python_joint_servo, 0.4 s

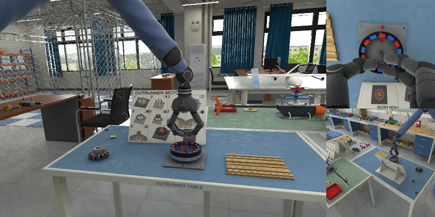R joints 8 128 -93 90 -8 37 29, 40 -1057 105, -1 0 -100, 59 81 -1, 12, tips 0 -19 159, 15 16 160, -15 16 159. Torso joints 657. Base. Camera -763 -633 441, 90 -36 -23, -38 -92 -4
arm.servo_j([0.147, 2.226, -1.619, 1.566, -0.143, 0.642, 0.514])
arm.gripper.move(0.012)
arm.move_thumb(0.000, -0.019, 0.159)
arm.move_index(0.015, 0.016, 0.160)
arm.move_middle(-0.015, 0.016, 0.159)
torso.move(0.657)
base.move(0.000, 0.000, 0.000)

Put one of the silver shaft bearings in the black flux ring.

arm.servo_j([0.147, 2.220, -1.618, 1.559, -0.143, 0.643, 0.514])
arm.gripper.move(0.010)
arm.move_thumb(0.000, -0.017, 0.158)
arm.move_index(0.015, 0.015, 0.160)
arm.move_middle(-0.015, 0.015, 0.159)
